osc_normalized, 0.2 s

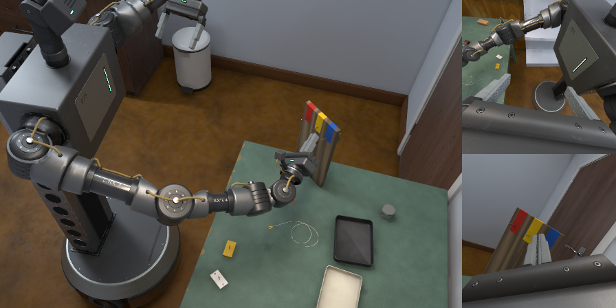R 778 58 1068, 35 92 20, 62 -38 68, 2. L 332 176 1279, -22 -74 -64, -94 34 -6, 110. Camera 687 -810 2041, -11 61 -78, 98 19 1

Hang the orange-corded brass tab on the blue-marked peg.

[0.032, 0.016, 0.018, 0.000, 0.000, 0.000, 1.00, 0.000, 0.000, 0.000, 0.000, 0.000, 0.000, -1.00]
